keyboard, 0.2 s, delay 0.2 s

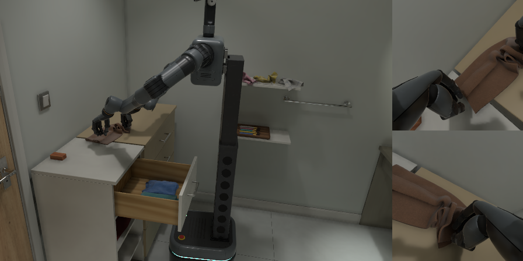R -407 749 1838, 0 100 -1, -83 1 56, 8, tips 17 35 123, 25 59 125, 6 59 125, -14 59 121. L -497 709 1623, 3 100 -2, 91 -3 -42, 9, tips 17 -34 124, 25 -59 125, 6 -59 125, -14 -60 121. Base. Camera 1735, 2 38 92, 100 -5 0

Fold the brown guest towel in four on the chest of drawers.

R> a1 f2 w1 L> x1
